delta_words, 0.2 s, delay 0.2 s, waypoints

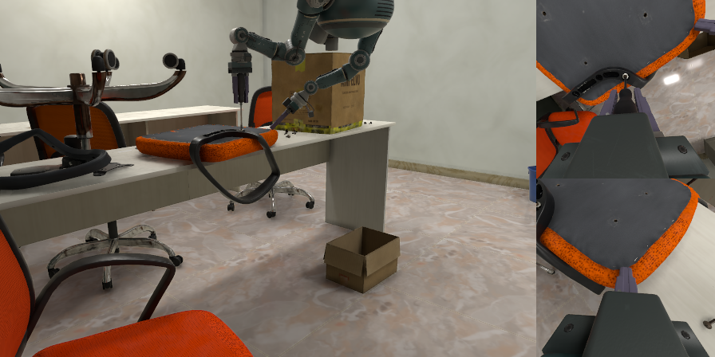R 16 243 1809, -71 71 -1, -2 0 100, 0. L -103 113 1612, 0 100 0, 87 0 49, 30. Camera 1075, 0 25 97, 100 1 0

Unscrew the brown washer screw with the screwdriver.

R right 1 down 11 tipright 1 L down 1 away 2 ccw 57 close 30
